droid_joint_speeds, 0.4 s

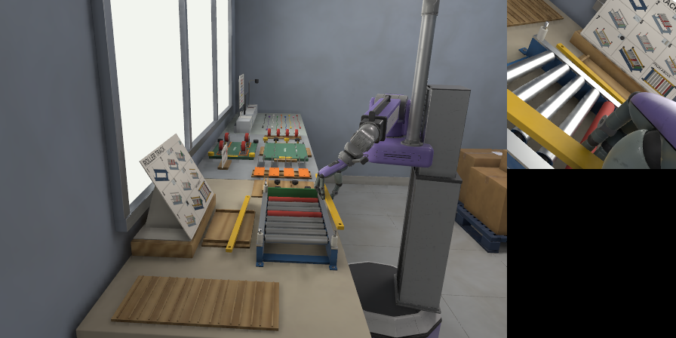R joints -79 83 40 -35 -63 71, 250 575 143, 0 8 -100, 94 34 3, 15, tips 14 33 122, 21 63 123, 4 63 122, -12 62 120, -28 63 108. Torso joints 700. Base. Camera 119 1876 633, 29 -91 -29, -95 -31 1

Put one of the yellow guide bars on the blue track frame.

[0.00, -0.05, 0.003, -0.01, 0.04, 0.04, 1.00, 0.000, 0.000, 0.000, 0.000, 0.000, 0.000, 0.000, 0.000, 0.000, 0.000, 0.000, 0.000, 0.000, 0.000, 0.000, 0.000, 0.000, 0.000, 0.000]
